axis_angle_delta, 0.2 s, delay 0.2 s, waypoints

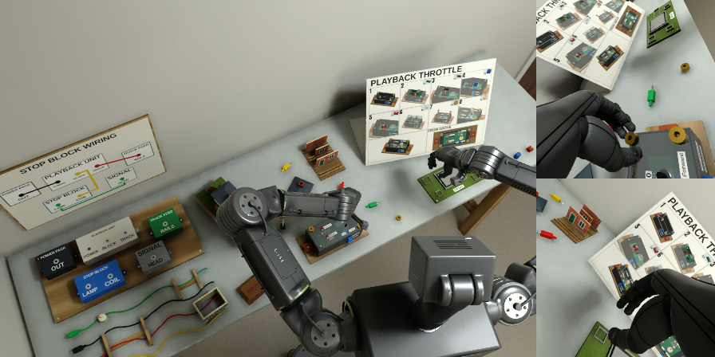R 500 -256 1002, 0 0 -100, 94 34 0, 24, tips 12 21 104, 20 58 106, 5 58 105, -8 34 56, -18 33 50. L 447 13 929, -2 1 -100, -77 64 2, 18, tips 13 -24 104, 20 -54 105, 5 -55 105, -8 -34 55, -18 -33 47. Base. Camera -136 378 2256, 48 -10 -87, -17 -99 2

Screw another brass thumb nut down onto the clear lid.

right position: 0.0 -0.1 0.0; rotation: 0.22 -0.19 -0.96 0.7; gripper: 2.5; thumb: -0.1 0.0 0.0; index: 0.0 -0.1 -0.1; middle: 0.0 0.0 0.0; ring: 0.0 0.0 -0.1; little: 0.0 0.0 0.0
left position: 0.0 -0.3 0.1; rotation: 0.00 -0.01 1.00 58.2; gripper: 1.0; thumb: 0.0 -0.4 0.0; index: 0.0 0.5 0.0; middle: 0.0 0.5 0.0; ring: 0.0 0.0 0.1; little: 0.1 0.0 0.3
base: 0.0 0.0 0.0
